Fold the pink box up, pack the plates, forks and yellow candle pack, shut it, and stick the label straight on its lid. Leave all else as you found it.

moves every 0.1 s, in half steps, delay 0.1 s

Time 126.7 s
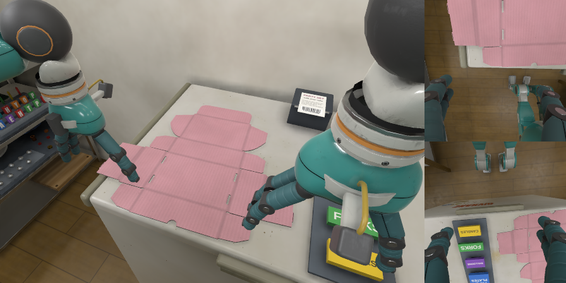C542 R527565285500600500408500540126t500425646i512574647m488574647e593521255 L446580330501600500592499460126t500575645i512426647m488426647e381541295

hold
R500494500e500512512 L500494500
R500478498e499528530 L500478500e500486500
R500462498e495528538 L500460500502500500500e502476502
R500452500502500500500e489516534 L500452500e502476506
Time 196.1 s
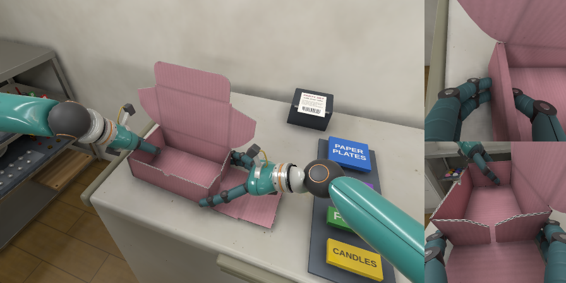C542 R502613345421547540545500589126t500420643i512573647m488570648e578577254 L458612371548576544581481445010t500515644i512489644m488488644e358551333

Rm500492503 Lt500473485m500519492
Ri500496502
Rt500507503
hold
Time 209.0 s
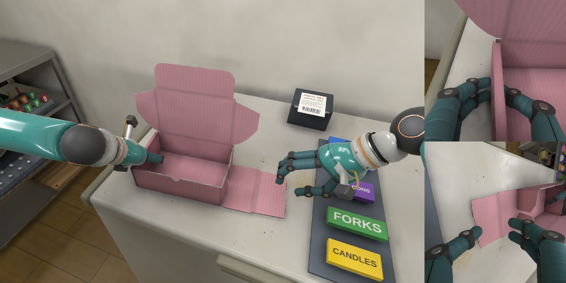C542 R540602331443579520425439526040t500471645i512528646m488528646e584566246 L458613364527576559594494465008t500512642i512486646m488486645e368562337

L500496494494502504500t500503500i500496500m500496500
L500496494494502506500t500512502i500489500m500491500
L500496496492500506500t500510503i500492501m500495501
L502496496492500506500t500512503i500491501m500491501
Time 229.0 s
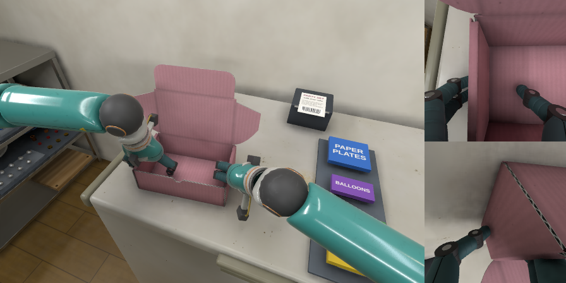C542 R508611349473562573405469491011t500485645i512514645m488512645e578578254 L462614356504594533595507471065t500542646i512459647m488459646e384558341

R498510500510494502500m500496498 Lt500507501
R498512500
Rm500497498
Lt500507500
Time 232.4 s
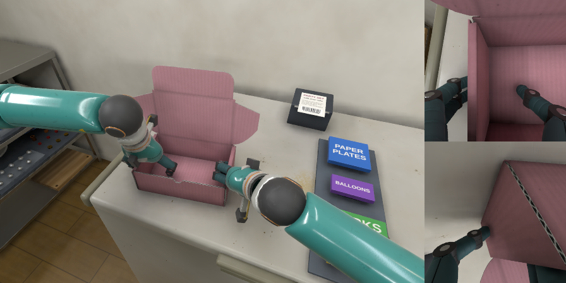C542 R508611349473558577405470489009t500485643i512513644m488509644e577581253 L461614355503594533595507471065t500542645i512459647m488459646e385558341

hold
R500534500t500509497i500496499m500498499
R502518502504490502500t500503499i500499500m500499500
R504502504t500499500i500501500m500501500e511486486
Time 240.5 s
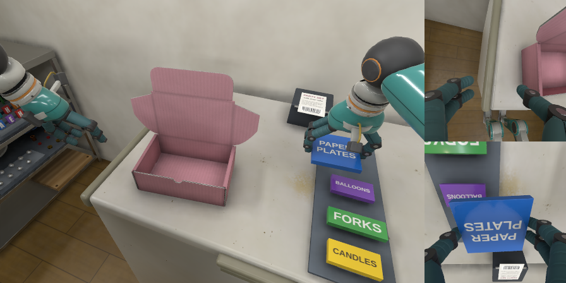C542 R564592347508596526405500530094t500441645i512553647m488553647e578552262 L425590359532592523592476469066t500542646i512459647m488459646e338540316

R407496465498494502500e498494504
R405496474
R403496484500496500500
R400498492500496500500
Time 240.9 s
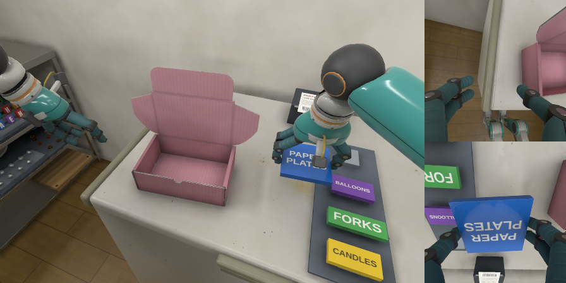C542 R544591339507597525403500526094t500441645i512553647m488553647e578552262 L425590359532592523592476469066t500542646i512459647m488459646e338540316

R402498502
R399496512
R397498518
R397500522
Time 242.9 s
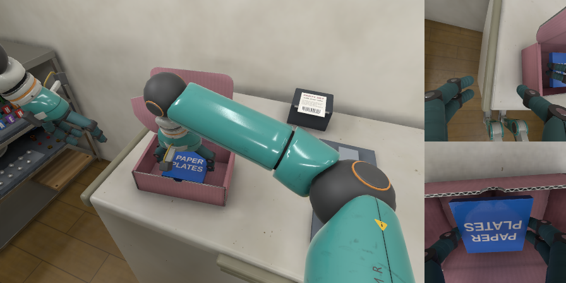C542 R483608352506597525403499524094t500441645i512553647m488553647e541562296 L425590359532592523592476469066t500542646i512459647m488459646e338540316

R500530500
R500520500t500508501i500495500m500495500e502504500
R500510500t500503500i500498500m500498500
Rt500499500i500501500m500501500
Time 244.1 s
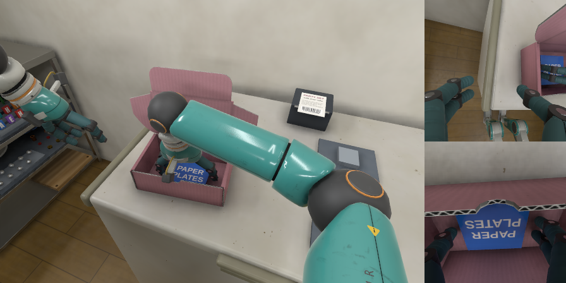C542 R482615352505597525403499524120t500431645i512571646m488566647e541565296 L425590359532592523592476469066t500542646i512459647m488459646e338540316

hold
Ri500496501
Ri500498500
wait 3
R500456496
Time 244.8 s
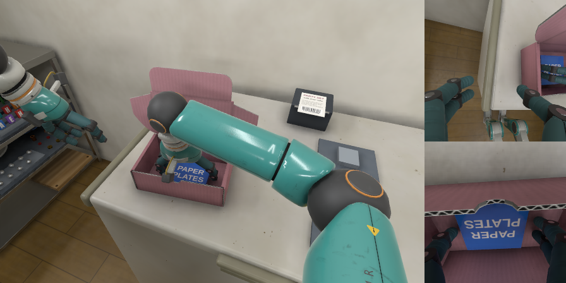C542 R482615352505597525403499524117t500432645i512566646m488566647e541565296 L425590359532592523592476469066t500542646i512459647m488459646e338540316

R500416492
R506402490
R518418489t500496500i500504500m500504500
R539438485498500500500t500489499i500511499m500511499
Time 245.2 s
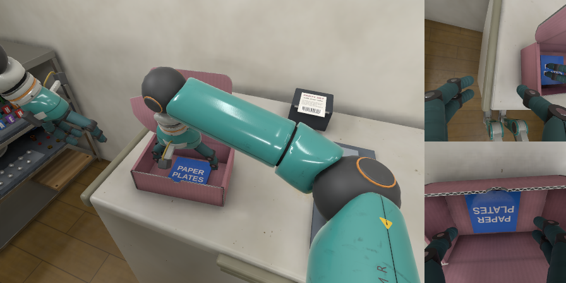C542 R483599350505596526403499524117t500432645i512567646m488566647e542556296 L425590359532592523592476469066t500542646i512459647m488459646e338540316

R559458482496500500500t500491499m500510498
R581478479496500500500t500494499
R593492475496500500500e570494455
R599500474496500502500e570496449
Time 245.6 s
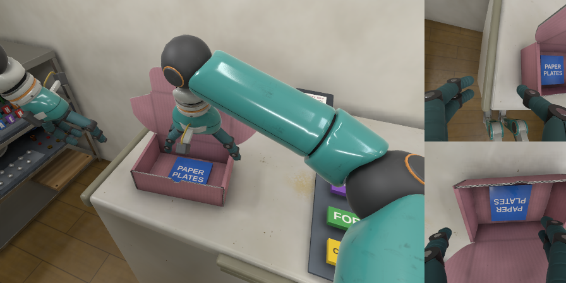C542 R495591347505597524403500524126t500422644i512577645m488576645e550554291 L425590359532592523592476469066t500542646i512459647m488459646e338540316

R601498476496500502500e570498443
R601500476494500500500e564498440
R599500474494502500500
R597498472
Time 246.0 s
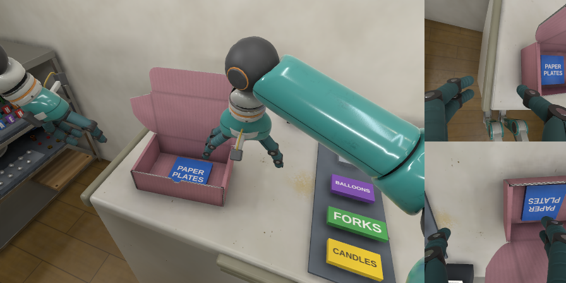C542 R519591340505598520403500524126t500421644i512577645m488577645e568553276 L425590359532592523592476469066t500542646i512459647m488459646e338540316

R597502468496502502500
R593500463
R591500461498504500500
R590500455498506500500
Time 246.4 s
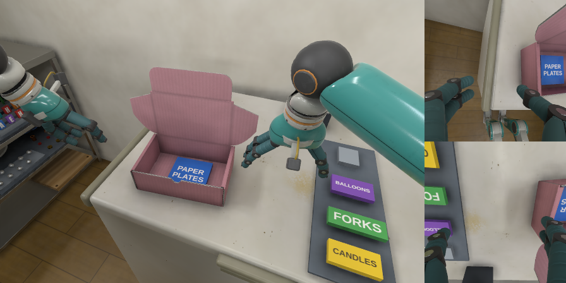C542 R537591334504598518403499525126t500421644i512577645m488577645e576552265 L425590359532592523592476469066t500542646i512459647m488459646e338540316

R588502453498508500500
R586502449498510500500e531474417
R586502443498510500500e525470415
R582502441500510500500
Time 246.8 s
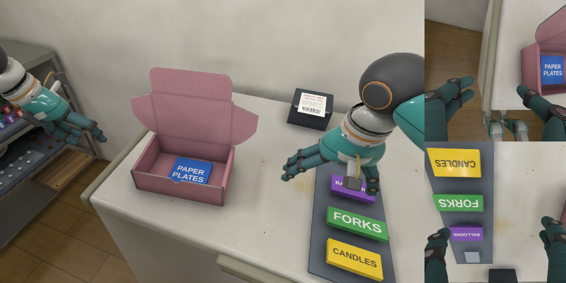C542 R558591322505598517405499532126t500421644i512577645m488577645e585547243 L425590359532592523592476469066t500542646i512459647m488459646e338540316

R576502443500510500500
R547502466
R518500489
hold
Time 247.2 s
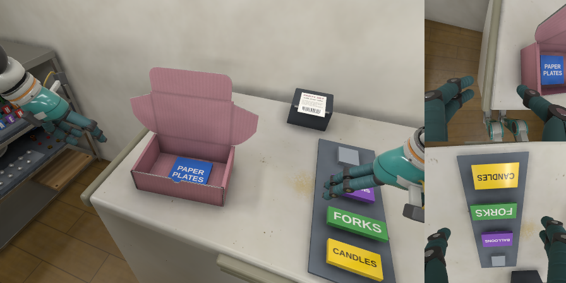C542 R571592313506598517407499536126t500421644i512577645m488577645e587544232 L425590359532592523592476469066t500542646i512459647m488459646e338540316

hold
R500536504
R502568506t500503502i500497501m500497502
R502576508
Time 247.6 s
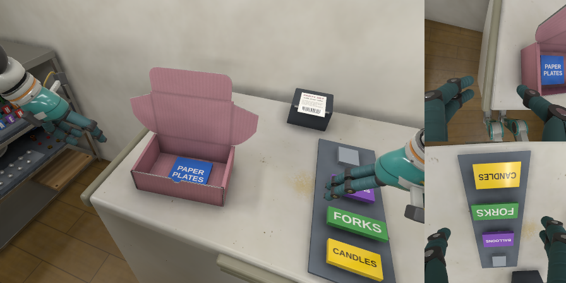C542 R571594313506598516407499536126t500421644i512577645m488577645e587545232 L425590359532592523592476469066t500542646i512459647m488459646e338540316

R502564506
R500552504t500501500
R500542502
R500526500
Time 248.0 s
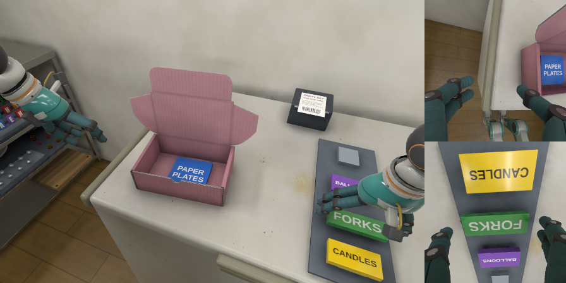C542 R572610314506599516407499536126t500425646i512575646m488574647e587550233 L425590359532592523592476469066t500542646i512459647m488459646e338540316

hold
hold
Rt500504500i500495500m500496500
Rt500505500m500495500
Rt500505500i500495500m500496500
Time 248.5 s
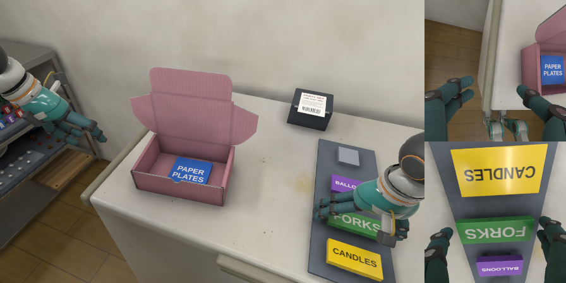C542 R572612314506598516407499536126t500427645i512572647m488571647e587551232 L425590359532592523592476469066t500542646i512459647m488459646e338540316

Rt500504500i500495500m500496500
Rt500504500i500495500m500496500
Rt500503500i500495500m500496500
Rt500503500i500495500m500496500
Rt500503500i500495500m500496500
Rt500503500i500495500m500496500
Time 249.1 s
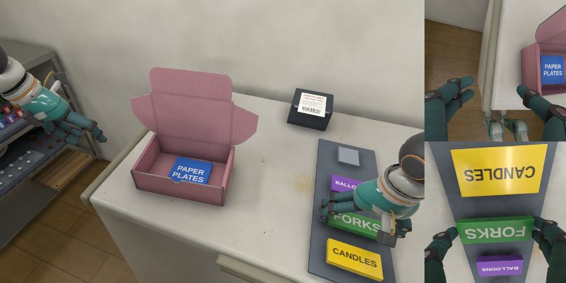C542 R572612314506598516407499536113t500434646i512563647m488564647e587551232 L425590359532592523592476469066t500542646i512459647m488459646e338540316

Rt500503500i500495500m500496500
Rt500499500i500501500m500496500
Ri500501500
Rt500504501i500497501m500499500
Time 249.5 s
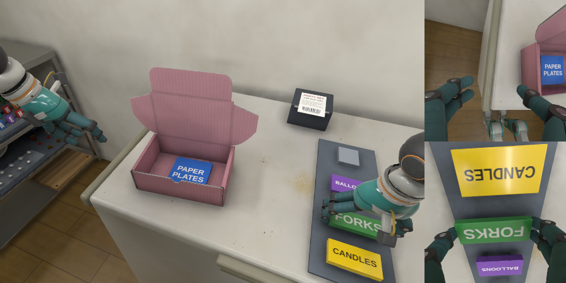C542 R572612314506598516407499536108t500435645i512560646m488560647e587551232 L425590359532592523592476469066t500542646i512459647m488459646e338540316

Rt500509502i500493501m500498501
Rt500512502i500491501m500495501
Rm500494501
Ri500491501m500493501
hold
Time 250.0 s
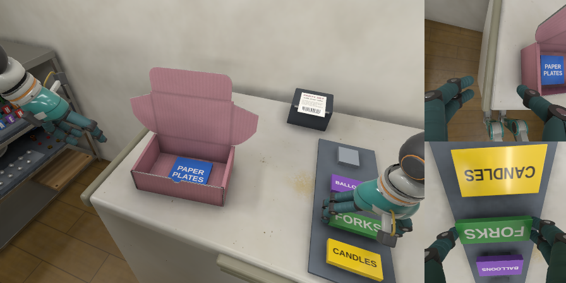C542 R572612314506598516407499536105t500437646i512559647m488559647e587551232 L425590359532592523592476469066t500542646i512459647m488459646e338540316

hold
R500468496
R496438492
R488428498
R476438507500498500500
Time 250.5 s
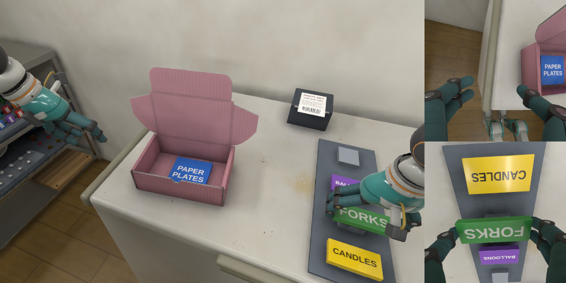C542 R571603313506598517407499536105t500437646i512559647m488559647e587548232 L425590359532592523592476469066t500542646i512459647m488459646e338540316

R461450521500494500500
R447462534500494500500e492504552
R432476548500492500500e483508575
R420484557500490500500
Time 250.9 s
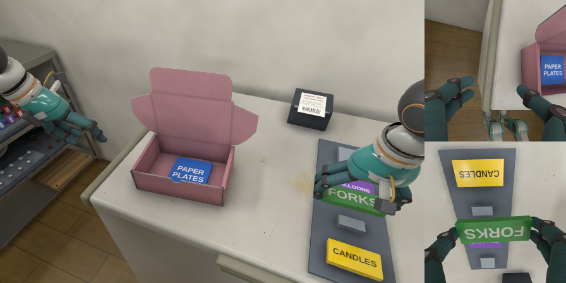C542 R562593319505598517406499533105t500437646i512559647m488559647e586547238 L425590359531592523592476469066t500542646i512459647m488459646e338540316

R412490559500492500500
R410492557500494500500
R406494551500494500500
R402496544500494500500
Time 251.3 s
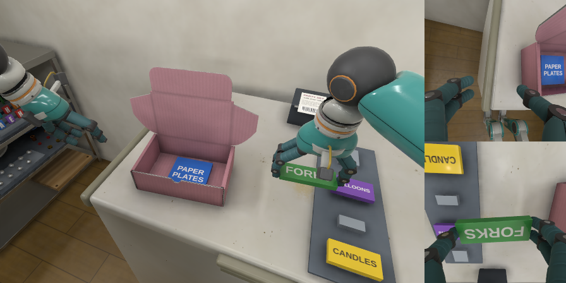C542 R540591332504598517404500527105t500437646i512559647m488559647e578552262 L425590359531592523592476469066t500542646i512459647m488459646e338540316

R399496536
R397498532
R395498528
R395498528e436496566
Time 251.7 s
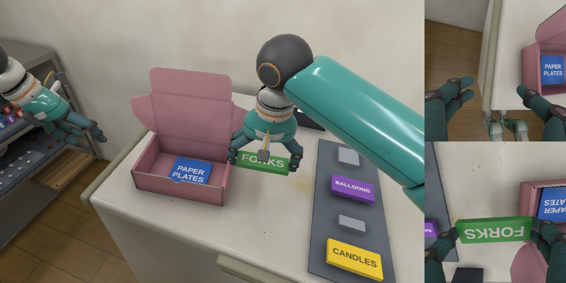C542 R518591340504598517403500525105t500437646i512559647m488559647e565553279 L425590359531592523592476469066t500542646i512459647m488459646e338540316

R395498526e434480560
R393498526e428470557
R395500526e424480553
R397502524e422492547
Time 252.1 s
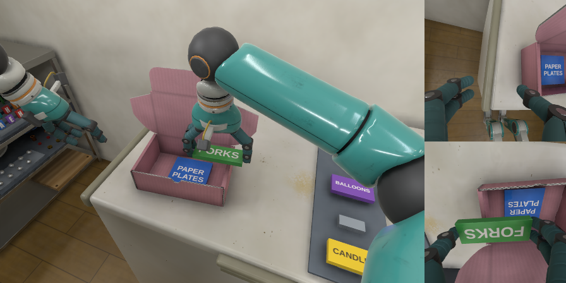C542 R495590346504598517403500525105t500437646i512559647m488559647e550549291 L425590359531592523592476469066t500542646i512459647m488459646e338540316

R411518515
R434532504
R464528499
hold
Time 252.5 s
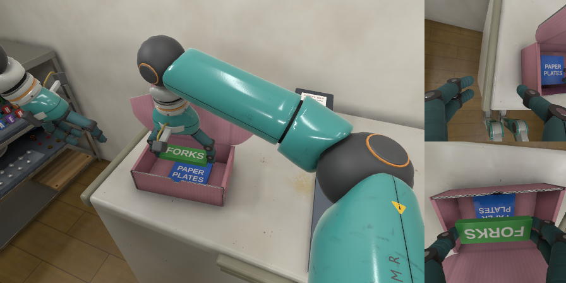C542 R480595348504598517403500525105t500437646i512559647m488559647e539551297 L425590359531592523592476469066t500542646i512459647m488459646e338540316

hold
hold
R500536496
R498568494
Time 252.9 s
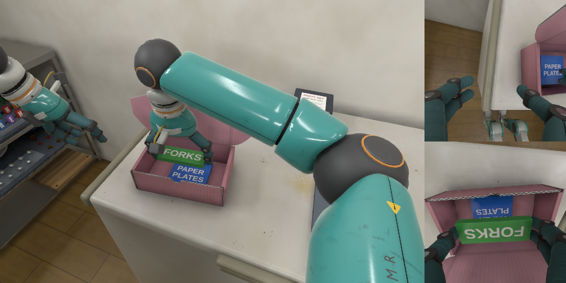C542 R480598347504598517403499525105t500437646i512559647m488559647e540553297 L425590359532592523592476469066t500542646i512459647m488459646e338540316

R498574492
R498558494
R498544496
R498530498t500507501i500493501m500495501
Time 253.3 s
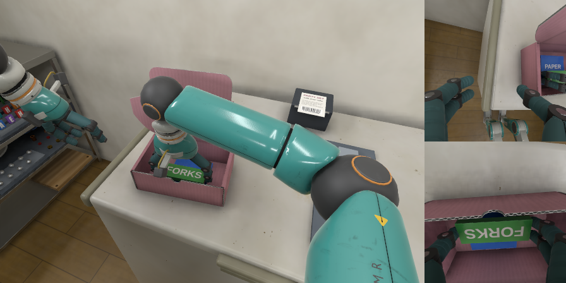C542 R480610346504598517403499525105t500437646i512559647m488559647e540559296 L425590359532592523592476469066t500542646i512459647m488459646e338540316

R500516500t500502500i500498500m500498500
Rt500499500i500501500m500501500
Rt500498500i500502500m500502500
Rt500497500i500503500m500504500
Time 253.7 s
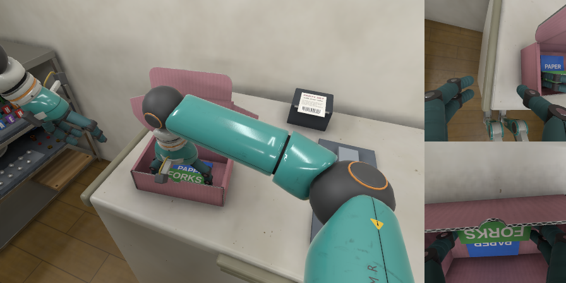C542 R480613346504598517403499525109t500435646i512560647m488561647e541561296 L425590359532592523592476469066t500542646i512459647m488459646e338540316

Rt500496500i500504500m500504500
Rt500493500i500510500m500508500
Rm500507500
Rt500497500m500505500
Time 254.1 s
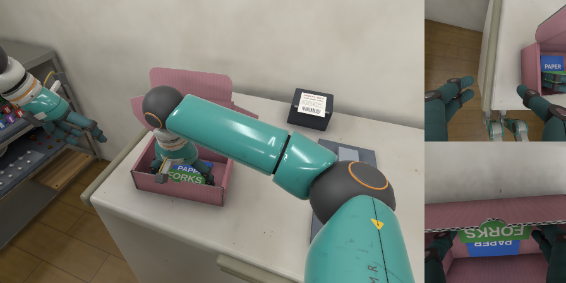C542 R480613346504598517403499525122t500429646i512568647m488567647e541561296 L425590359532592523592476469066t500542646i512459647m488459646e338540316

hold
hold
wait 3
R498456496
R500414492t500504500i500496500m500497500e498448506
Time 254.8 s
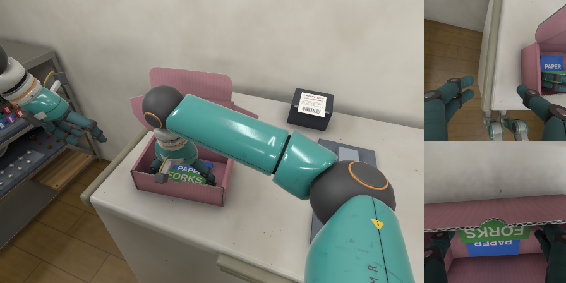C542 R480613346504598517403499525126t500427645i512571647m488571647e541561296 L425590359532592523592476469066t500542646i512459647m488459646e338540316

R512404490t500504501i500498501m500499500e510442498
R530424489t500507502i500495501m500496501
R556448488t500499500i500499500m500501500
R579470485t500502500i500497500m500498500
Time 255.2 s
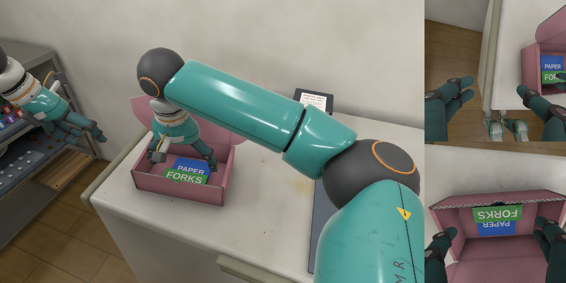C542 R484594344504598517403499525118t500433647i512567647m488568647e546550294 L425590359532592523592476469066t500542646i512459647m488459646e338540316

R593488483t500499499i500500499m500499499
R603496482t500501500i500499500m500499500
R607500482t500499499i500501499m500500499
R607500482
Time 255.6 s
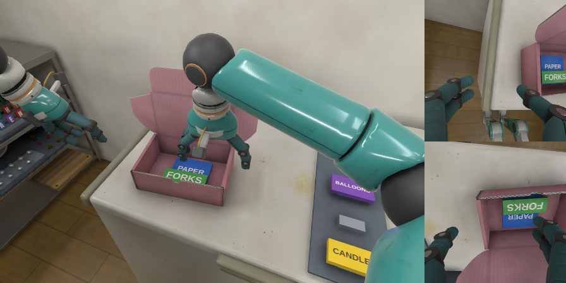C542 R502591340504598517403499525117t500432646i512566647m488567647e557550286 L425590359532592523592476469066t500542646i512459647m488459646e338540316

R605500480e562494436
R603498476e556488434
R595500469500502498500e553490430
R589500461
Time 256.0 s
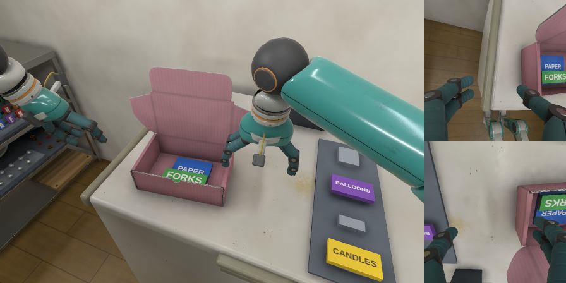C542 R524591336504598517403499525118t500432645i512567646m488567646e571550272 L425590359532592523592476469066t500542646i512459647m488459646e338541316

R584502451500504500500
R578500443500506500500
R571502433498506500500
R565502424498506500500
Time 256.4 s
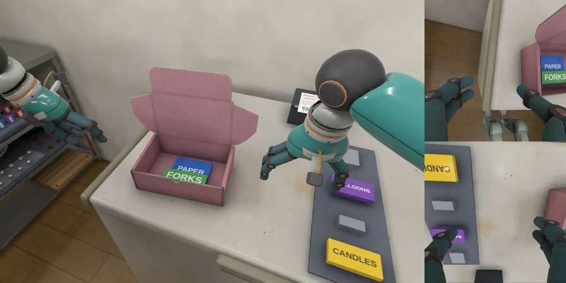C542 R543591326504598517404499528118t500432645i512567646m488567646e581548255 L425590359532592523592476469066t500542646i512459647m488459646e338540316

R557502416500508500500
R553502410500508500500
R549502408500508500500
R545502414498508500500
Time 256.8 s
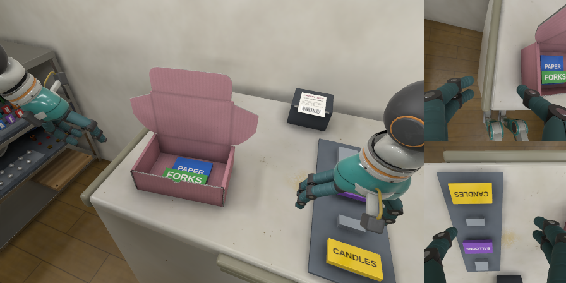C542 R556591308505598517406499533118t500432645i512567646m488567646e587542232 L425590359532592523592476469066t500542646i512459647m488459646e338540316

R530502445498506500500
hold
hold
R500500502
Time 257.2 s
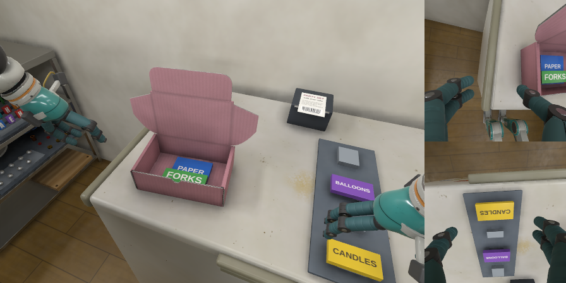C542 R562592295506598517407500537118t500432645i512567646m488567646e585534216 L425590359532592523592476469066t500542646i512459647m488459646e338540316

R500504500i500501500m500501500
R502534502
R502564506t500501500i500499500m500499500
R502572506t500505501i500495501m500495501
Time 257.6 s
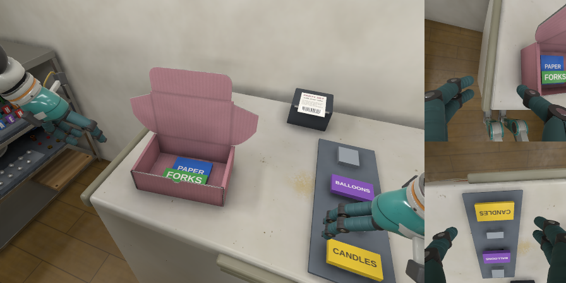C542 R562597296506599516407500537119t500432645i512568646m488568646e586536217 L425590359532592523592476469066t500542646i512459647m488459646e338540316

R502564504t500501500i500499500m500499500
R502554502t500504501i500497501m500497501
R500542502t500499500i500501500m500501500
R500524502i500500499m500500499
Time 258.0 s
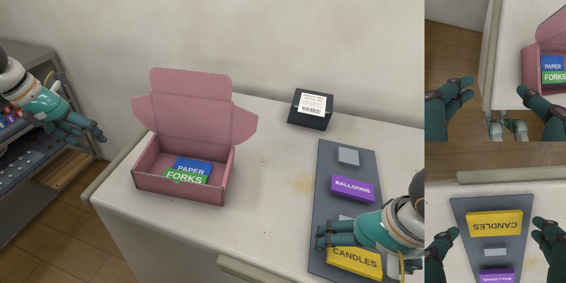C542 R562609296506599516407500537113t500435646i512565647m488565647e587539219 L425590359532592523592476469066t500542646i512459647m488459646e338540316

Ri500501500m500501500
hold
Rt500504499i500495500m500495500
Rt500505500i500495500m500495500
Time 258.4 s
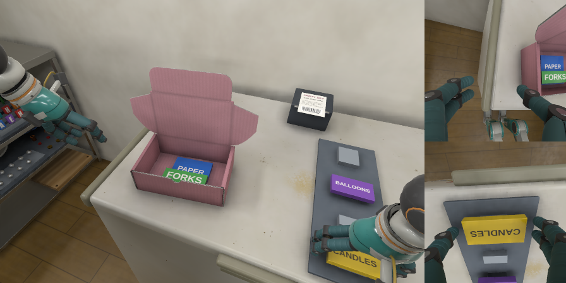C542 R562612297506599516407500537113t500435646i512564647m488564647e587540219 L425590359532592523592476469066t500542646i512459647m488459646e338540316

Ri500495500m500496500
Rt500503500i500495500m500495500
Ri500495500
Rt500502500i500495500m500495500
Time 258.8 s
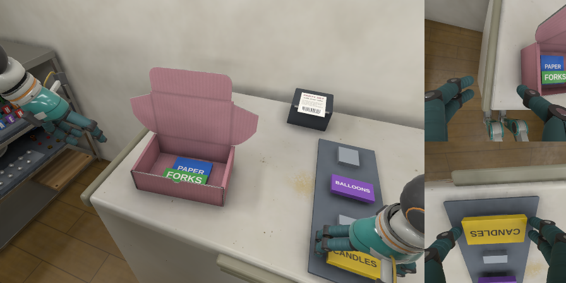C542 R562612297506599516407500537102t500439646i512558647m488559647e587540219 L425590359532592523592476469066t500542646i512459647m488459646e338540316

Rt500503500i500495500m500495500
Rt500503500i500495500m500495500
Rt500504500i500495500m500495500
Rt500504500i500495500m500495500
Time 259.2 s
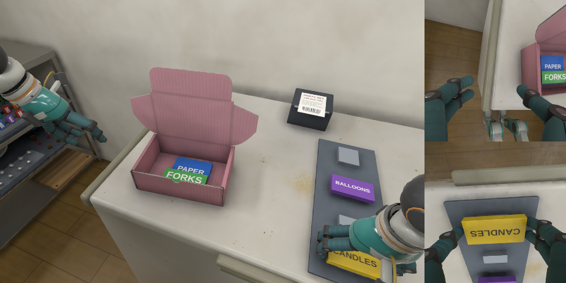C542 R562612297506599516407500537093t500442646i512552647m488553647e587540219 L425590359532592523592476469066t500542646i512459647m488459646e338540316

Rt500504500i500495500m500495500
Rt500504500i500495500m500495500
Rt500501500i500499500m500499500
Rt500504500i500497500m500497500
Rt500508500i500494500m500494500
Rt500510500i500493500m500493500
Rt500511500i500491500m500491500
Ri500490500
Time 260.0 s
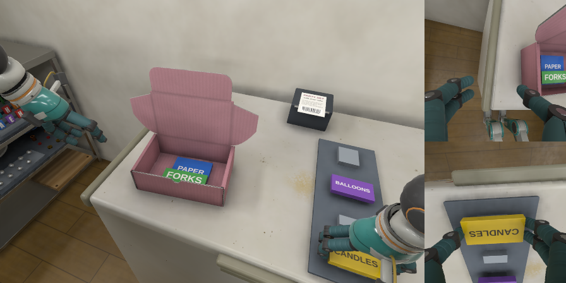C542 R562612297506599516407500537085t500446645i512548646m488548647e587540219 L425590359532592523592476469066t500542646i512459647m488459646e338540316

hold
Rm500491500
hold
R500494498
R498468494
R496440494
R492432500500498500500
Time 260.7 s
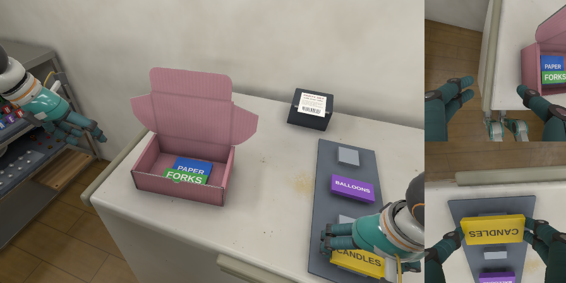C542 R562607296506598516407500537085t500446645i512548646m488548647e587539219 L425590359532592523592476469066t500542646i512459647m488459646e338540316

R487438514500496500500
R479452533500496500500e502510542
R470464553500496500500
R461476573500494500500
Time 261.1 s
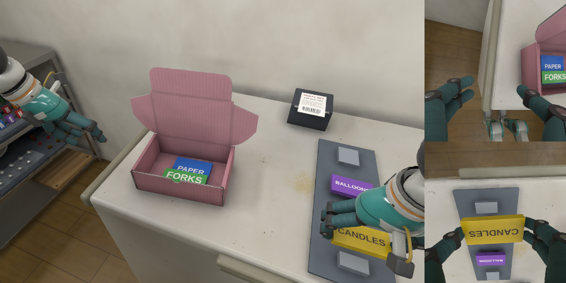C542 R558594303506598517406500534085t500446645i512548646m488548647e587539225 L425590359531592523592476469066t500542646i512459647m488459646e338540316

R455486584500492500500
R449490590500492500500
R443492588500494500500
R437494580500494500500
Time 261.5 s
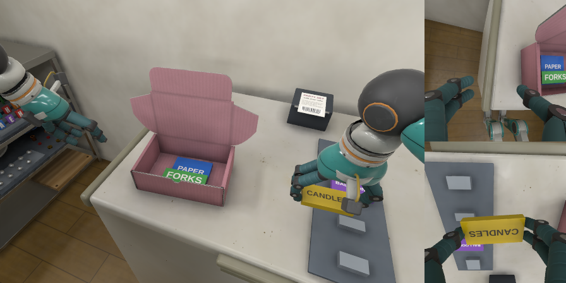C542 R549592319504599517404499529085t500446645i512548646m488548647e585546243 L425590359531592523592476469066t500542646i512459647m488459646e338540316

R431494570500494500500e461512591
R424494561e457504582
R416496553502496500500e449502582
R408498543e447502574
